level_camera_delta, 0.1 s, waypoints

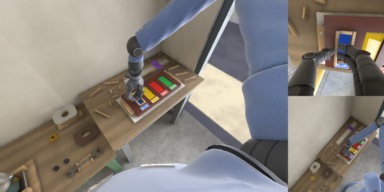R -66 661 476, -9 99 -7, 77 12 63, 5, tips 0 -14 176, 15 14 177, -15 14 177. Base. Head -13 53. Camera 745, 0 80 60, 100 0 0

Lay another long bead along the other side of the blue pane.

R501507501496499497495t500509497i500494497m500494498 B500500500 E500499
